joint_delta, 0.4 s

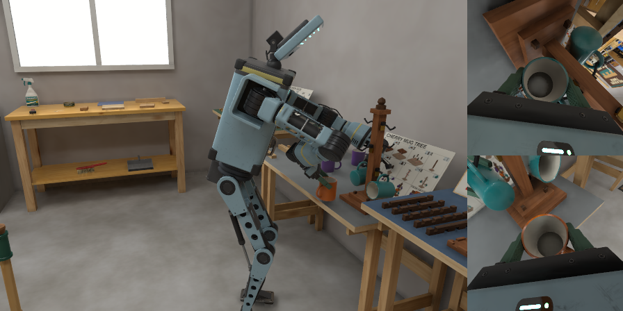R joints 84 12 -125 124 9 -105 129, 343 -58 107, 76 -3 -65, -5 -100 0, 78. L joints 80 14 -86 32 139 -81 6, 533 68 111, -34 -80 -49, 27 -58 77, 78. Torso joints 475. Base. Camera 221 -1629 706, -19 94 -29, 98 20 0

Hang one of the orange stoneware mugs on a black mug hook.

R500500500501500500500490 L496455504415499472471490 B500500500
